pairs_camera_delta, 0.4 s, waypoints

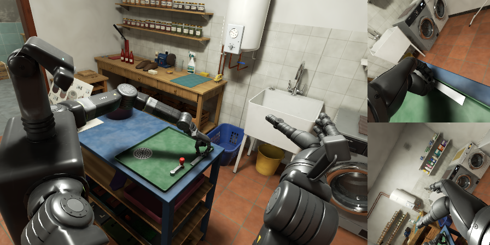R 238 -6 448, -11 -62 78, 99 0 14, 96, tips 15 -12 123, 21 106 124, 4 106 125, -13 107 122, -28 104 102. L 100 167 1158, -3 91 42, -95 10 -28, 15, tips 15 -32 124, 24 -62 126, 6 -62 125, -9 -40 63, -21 -39 57. Base. Camera 1591, 8 -87 -48

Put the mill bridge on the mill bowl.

R: position x=+0 y=+0 z=+0 rotation rx=-0.1 ry=+0.0 rz=-0.1 | L: position x=+1 y=-31 z=-15 rotation rx=+0.0 ry=-0.2 rz=+0.1 grip=-14 thumb thumb_x=+3 thumb_y=-26 thumb_z=-10 index index_x=-2 index_y=+15 index_z=-6 middle middle_x=+0 middle_y=+15 middle_z=-7 ring ring_x=+0 ring_y=+0 ring_z=-5 little little_x=+0 little_y=-1 little_z=-3 | base forward=+0 left=+0 turn_left=+0.0
